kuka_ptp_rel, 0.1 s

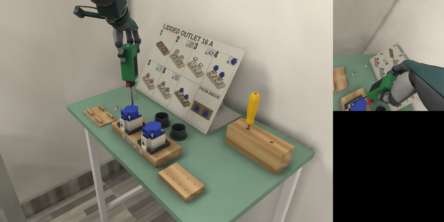R joints 51 39 109 -5 -2, 429 -441 270, -2 -1 -100, 65 -76 -1, 36, tips 16 21 124, 23 71 126, 6 73 125. Torso joints 838. Base. Camera -371 -174 608, 75 -38 -54, -44 -90 1

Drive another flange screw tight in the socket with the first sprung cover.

PTP_REL {A1 -0.12, A2 -0.15, A3 0.15, A4 -0.15, A5 -0.43}
GRIP(21.2)
